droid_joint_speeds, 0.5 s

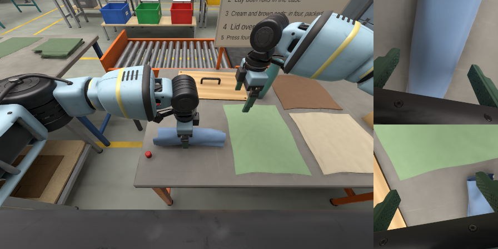R joints 122 35 -89 85 93 -93 -40, 577 -205 141, -1 0 -100, -100 1 1, 110. L joints 114 15 -94 98 79 -84 -6, 480 5 48, 9 -1 -100, 100 0 9, 99. Torso joints 384. Base. Head 0 53. Camera 197 0 478, 60 0 -80, 0 -100 0

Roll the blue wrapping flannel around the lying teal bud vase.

[0.00, 0.00, 0.00, 0.00, 0.00, 0.00, 0.00, 0.00, 0.05, 0.01, -0.23, 0.41, -0.68, 0.04, 0.53, 0.18, 0.001, 0.000, 0.000, 0.000, 0.00, 0.00]
